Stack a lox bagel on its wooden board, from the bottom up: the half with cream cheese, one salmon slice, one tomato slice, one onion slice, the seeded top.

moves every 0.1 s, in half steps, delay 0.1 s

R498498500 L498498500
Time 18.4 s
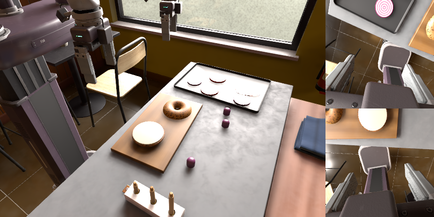C540 R456571374501600500470500405094e424452375 L505577458500600500469500405094e466462461

B502504495
B508513482
B515524464
B523535448
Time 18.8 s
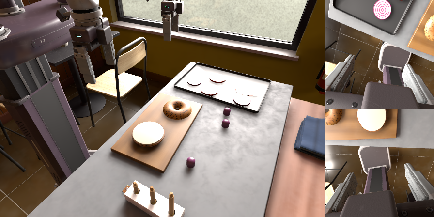C540 R456570374501600500467501406094e424452376 L508576456500600501466501406094e469462461

B528542438
B530545433
R502500499 B529544434
B526539441
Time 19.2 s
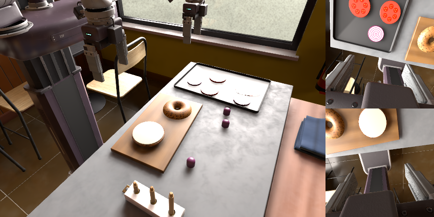C540 R465571375500600500448500414094e433452383 L532577445500600500447500415094e495462457

B520530454
B513519471
B505507488
hold
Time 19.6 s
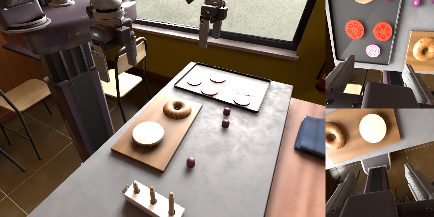C540 R469571374500600500440500420094e437452385 L542577437500600500440500420094e505462453

hold
hold
hold
hold
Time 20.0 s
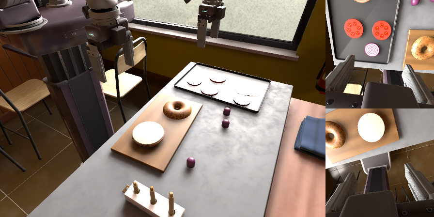C540 R467571374501600500441500420094e437452385 L541577437500600500440500420094e506462453

hold
hold
hold
R488502477500490500500 L516512496500496500492
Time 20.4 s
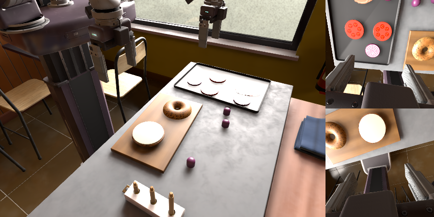C540 R468571374500600500440500420094e437452385 L541577437500600500440500420094e506462453

R479506450500480500500 L542530489499490498478
R470512420500470500500 L569548481499484498500
R463514402500464500500 L585556476499482498485
R458516393500460500500 L592562477498480496500
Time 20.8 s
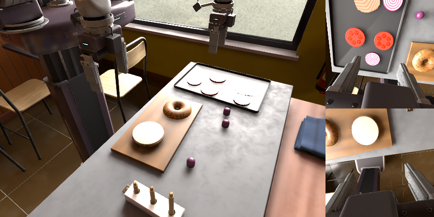C540 R462573359501600501457501410094e435454376 L554586434500600500447500415057e515473450

R455516392500460500500 L592564477497480495486
R454514395497460499500 L591562478499480494500
R455514392497458499500 L589564479500480496485
R455514392498458501500 L584574479498480496500
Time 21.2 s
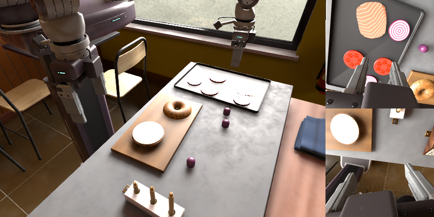C540 R454576337501600501485501401094e431458362 L573599429502600500460501408028e526493447

R458516393498460501500 L572582481497480495500
R461514403497460499500 L552586487497480495500
R465512414497460499500 L533580493499480494500
R473508437496466502500 L515564499499482494500
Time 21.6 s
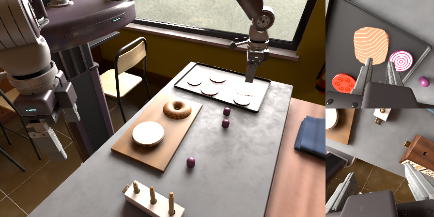C540 R447579317501600501514501401094e427464350 L585616426503600499474500404028e531517446

R480504459496474502500 L504544500498486496500
R489500479497484499500 L503522501
L501506502499498498500
hold
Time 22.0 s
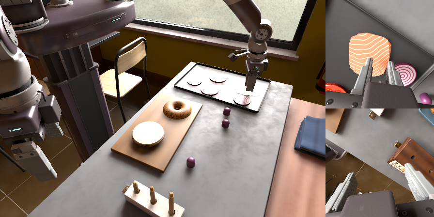C540 R444580311501600500527500404094e425466347 L586622426505600499480500402028e531524446

hold
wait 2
L496498502
L495496503
R496496502
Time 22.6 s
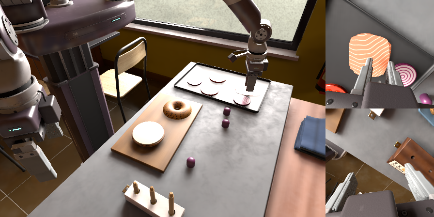C540 R444580311501600500526500404094e425466347 L586622426505600499480500402028e531523446

hold
R498498501
hold
L500500500499500498500
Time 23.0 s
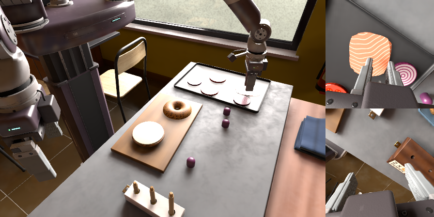C540 R444580311501600500526500404094e425466347 L586622426505600499480500402028e531523446

L503504501500500496500
L504508503499500494500
L504508503498500492500
L501508502
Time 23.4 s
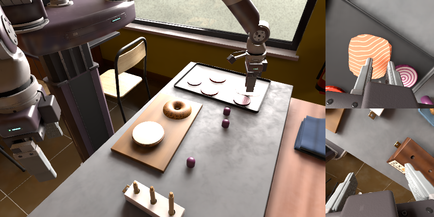C540 R444580311501600500526500404094e425466347 L587624426509600498480500402028e531523446

L498508501
L498510501
L498510501
L496510502
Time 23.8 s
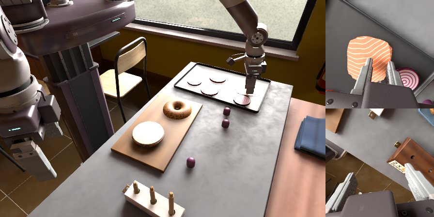C540 R444580311501600500526500404094e425466347 L587626426510600498480500402028e531526446

L498510501
L498510501
L498510501
L498498501
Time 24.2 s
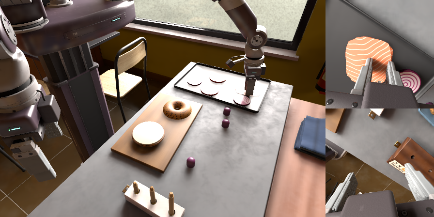C540 R444580311501600500526500404094e425466347 L587627426510599498480500402028e531528446

hold
hold
hold
hold
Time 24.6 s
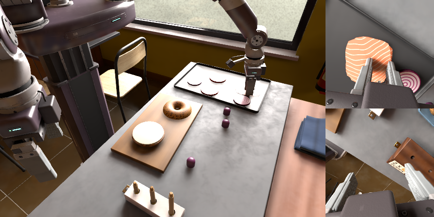C540 R444580311501600500526500404094e425466347 L587627426510600498480500402028e531527446

hold
L499502503
L499504503
hold
L499504503500500500497
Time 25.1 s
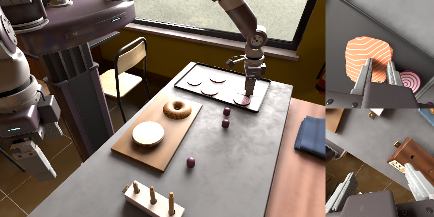C540 R444580311501600500526500404094e425466347 L587627426510600498480500402028e531527446

hold
L498504501499500498497
hold
L498504501500500500497
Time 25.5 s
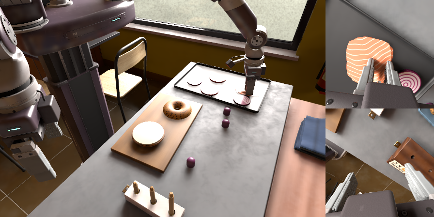C540 R444580311501600500526500404094e425466347 L587627426510599498480500402023e531527446

hold
L496504502500500500497
hold
L496504502498500501497
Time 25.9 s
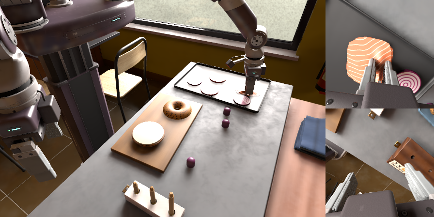C540 R444580311501600500526500404094e425466347 L587627426510599499480501402018e531527446

hold
L496504502500500500497
hold
L498504501500500500497
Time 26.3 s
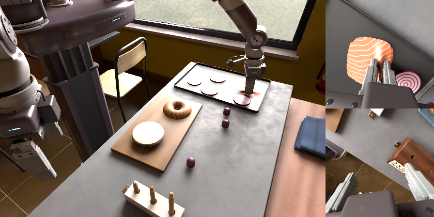C540 R444580311501600500526500404094e425466347 L587627426510599498480500402012e531527446

hold
L496504502499500498497
hold
L496504502498500501497
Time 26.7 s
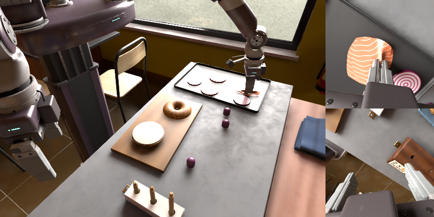C540 R444580311501600500526500404094e425466347 L587627426510599498480500402004e531527446

hold
L496500502
L496484500500500500506
L492464498
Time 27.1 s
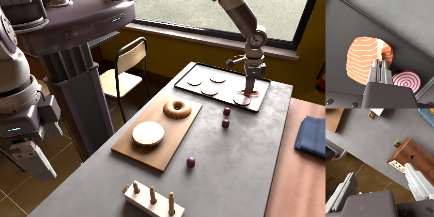C540 R444580311501600500526500404094e425466347 L587627426510599498480500402003e531526446

L485436492
L473418488
L456420478
L443432470
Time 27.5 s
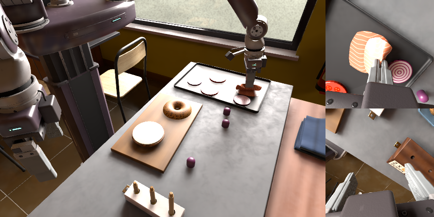C540 R444580311501600500526500404094e425466347 L584616424511599497480500402003e530513445

L436454466
L438472465
L449488473
L462494480
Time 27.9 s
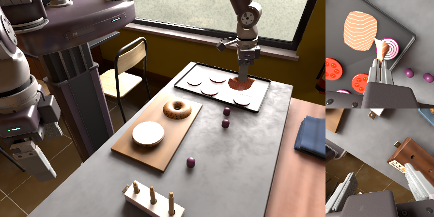C540 R444580311501600500526500404094e425466347 L572606417511599498480500402003e524498440

L478496489
L492496498
hold
hold
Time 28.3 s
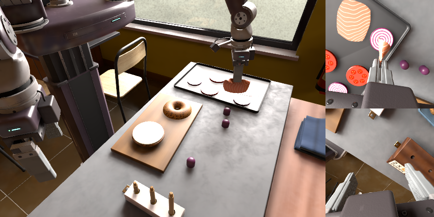C540 R444580311501600500526500404094e425466347 L567606414510599498480500402003e522496438

hold
hold
hold
hold
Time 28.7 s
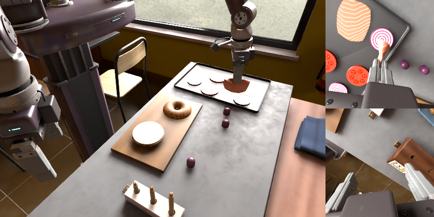C540 R444580311501600500526500404094e425466347 L567606415510599498480500402003e522496438

hold
hold
hold
hold
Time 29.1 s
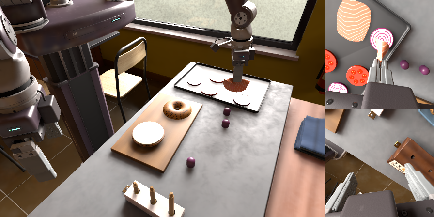C540 R444580311501600500526500404094e425466347 L567606415510599498480500402003e522496438

hold
L477496492500502500500
L453494480500506500500
L426490465500510500500
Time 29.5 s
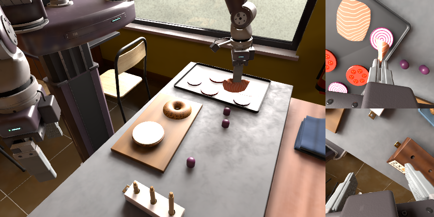C540 R444580311501600500526500404094e425466347 L565606413510599498479500402003e520494436

L408490457500512500500
L399488453501512502500
L396488452501512502500
L399488453501514502500
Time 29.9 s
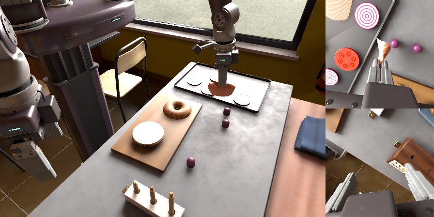C540 R444580311501600500526500404094e425466347 L549604405510599497472500404003e513489431

L399490453498514501500
L399490453498514501500
L397494453499514503500
L397498453501514502500
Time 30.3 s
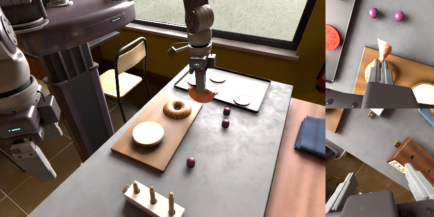C540 R444580311501600500526500404094e425466347 L525602394510599496462500408003e497483421

L397504453501514502500
L399510453498514501500
L402516453498512501500
L412518455498512501500
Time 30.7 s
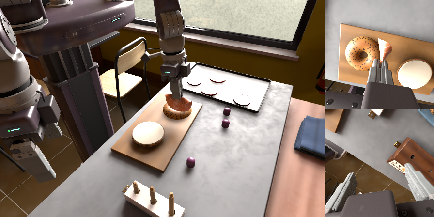C540 R444580311501600500526500404094e425466347 L507603385510599496454501411003e487484415

L425518459499510503500
L444520460499506503500
L457520459
L465522457
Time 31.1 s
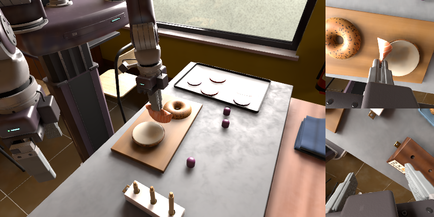C540 R444580311501600500526500404094e425466347 L490608374509599495448501415003e476490407

L470524457
L472530461
L476532465
L481532474
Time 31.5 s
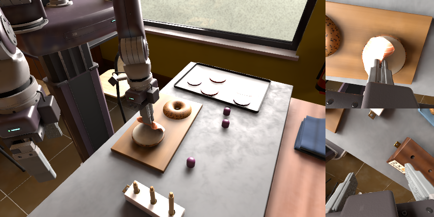C540 R444580311501600500526500404094e425466347 L484613365509600496448501414003e471498402

L488526482
L497518495
L504510507
L505506513
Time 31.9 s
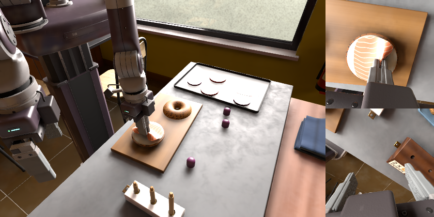C540 R444580311501600500526500404094e425466347 L482619362509600495448500415003e471503401

L503504510
L501502506
hold
hold
